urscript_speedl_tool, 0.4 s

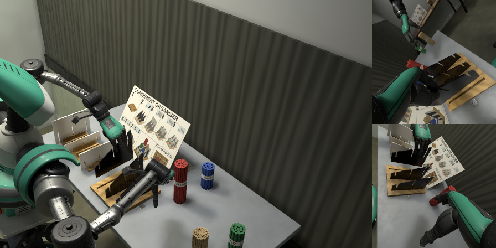R -62 988 1009, 0 100 1, 7 -1 100, 96, tips 15 -12 123, 21 106 124, 4 106 125, -13 107 122, -28 104 102. L -250 1013 1289, 18 97 14, -66 1 76, 0, tips 14 -37 125, 23 -52 126, 5 -52 125, -10 -42 57, -21 -38 54. Base. Camera 1194, 2 56 82, 100 -4 0

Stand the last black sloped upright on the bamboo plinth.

speedl(in_tool([0.000, 0.000, 0.000, 0.00, 0.00, 0.00]), a=5) # right
rq_move(0) # right
set_thumb([0.000, 0.000, 0.000]) # right
set_index([0.000, 0.000, 0.000]) # right
set_middle([0.000, 0.000, 0.000]) # right
set_ring([0.000, 0.000, 0.000]) # right
set_little([0.000, 0.000, 0.000]) # right
speedl(in_tool([0.020, -0.003, 0.086, 0.01, 0.00, 0.00]), a=5) # left
rq_move(255) # left
set_thumb([0.000, 0.000, 0.000]) # left
set_index([0.000, 0.000, 0.000]) # left
set_middle([0.000, 0.000, 0.000]) # left
set_ring([0.000, 0.000, 0.000]) # left
set_little([0.000, 0.000, 0.000]) # left
set_base([0.000, 0.000, 0.000])
